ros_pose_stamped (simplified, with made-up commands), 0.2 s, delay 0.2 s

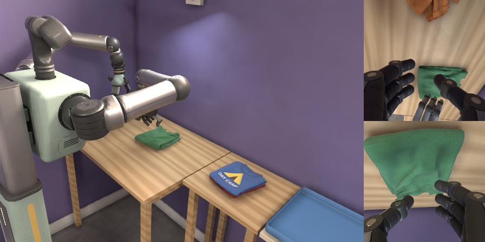R 597 3 122, 43 12 -89, -11 99 8, 32, tips 0 -26 145, 23 24 147, 0 24 147, -23 24 147. L 549 198 209, 0 -17 -99, 100 0 0, 29, tips 0 24 145, 23 -23 147, 0 -23 147, -23 -23 147. Base. Camera -371 -962 788, 71 56 -43, 64 -76 6
right_pose: {position: {x: 0.5970, y: 0.0027, z: 0.1224}, orientation: {x: -0.043, y: 0.972, z: 0.049, w: 0.225}}
right_gripper: {position: 0.0323}
right_thumb: {thumb_x: 0.0000, thumb_y: -0.0257, thumb_z: 0.1452}
right_index: {index_x: 0.0230, index_y: 0.0243, index_z: 0.1467}
right_middle: {middle_x: 0.0000, middle_y: 0.0243, middle_z: 0.1467}
right_ring: {ring_x: -0.0230, ring_y: 0.0242, ring_z: 0.1465}
left_pose: {position: {x: 0.5494, y: 0.1983, z: 0.2088}, orientation: {x: 0.703, y: 0.706, z: -0.060, w: 0.059}}
left_gripper: {position: 0.0291}
left_thumb: {thumb_x: 0.0000, thumb_y: 0.0239, thumb_z: 0.1453}
left_index: {index_x: 0.0230, index_y: -0.0228, index_z: 0.1468}
left_middle: {middle_x: 0.0000, middle_y: -0.0229, middle_z: 0.1468}
left_ring: {ring_x: -0.0230, ring_y: -0.0228, ring_z: 0.1468}
base: {forward: 0.0000, left: 0.0000, turn_left: 0.000}

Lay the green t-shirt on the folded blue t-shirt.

right_pose: {position: {x: 0.5758, y: 0.0025, z: 0.1106}, orientation: {x: 0.215, y: 0.955, z: 0.081, w: 0.185}}
right_gripper: {position: 0.0351}
right_thumb: {thumb_x: 0.0000, thumb_y: -0.0269, thumb_z: 0.1452}
right_index: {index_x: 0.0230, index_y: 0.0253, index_z: 0.1467}
right_middle: {middle_x: 0.0000, middle_y: 0.0254, middle_z: 0.1467}
right_ring: {ring_x: -0.0230, ring_y: 0.0252, ring_z: 0.1465}
left_pose: {position: {x: 0.5494, y: 0.1983, z: 0.2089}, orientation: {x: 0.703, y: 0.706, z: -0.059, w: 0.059}}
left_gripper: {position: 0.0290}
left_thumb: {thumb_x: 0.0000, thumb_y: 0.0243, thumb_z: 0.1454}
left_index: {index_x: 0.0230, index_y: -0.0229, index_z: 0.1468}
left_middle: {middle_x: 0.0000, middle_y: -0.0230, middle_z: 0.1467}
left_ring: {ring_x: -0.0230, ring_y: -0.0229, ring_z: 0.1468}
base: {forward: 0.0000, left: -0.0001, turn_left: 0.000}
